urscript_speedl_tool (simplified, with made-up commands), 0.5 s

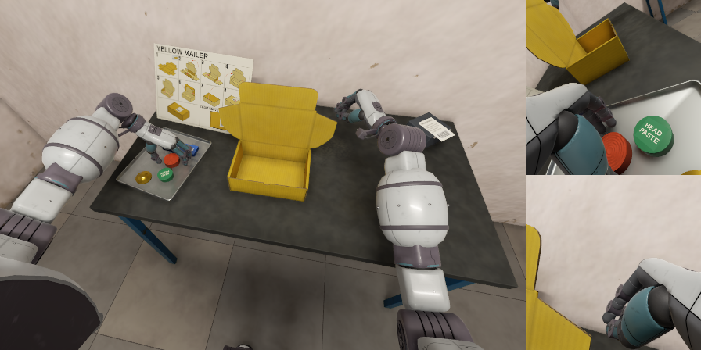R 261 533 642, -40 72 56, 16 -55 82, 0, tips 19 52 152, 31 65 155, 5 65 155. L -350 715 584, 1 100 0, -100 1 1, 82, tips 22 -7 153, 30 -109 155, 6 -109 154. Base. Head 11 54. Camera 1518, 0 81 58, 100 0 0

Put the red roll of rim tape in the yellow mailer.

right: speedl(in_tool([0.000, 0.000, 0.000, 0.00, 0.00, 0.00]), a=5)
right: rq_move(255)
right: set_thumb([0.000, 0.000, 0.000])
right: set_index([0.000, 0.000, 0.000])
right: set_middle([0.000, 0.000, 0.000])
left: speedl(in_tool([0.000, 0.001, -0.017, 0.00, 0.00, 0.00]), a=5)
left: rq_move(112)
left: set_thumb([0.000, -0.017, 0.000])
left: set_index([-0.001, 0.018, 0.000])
left: set_middle([0.000, 0.018, -0.001])
set_base([0.000, 0.000, 0.000])
set_head([0.00, 0.00])
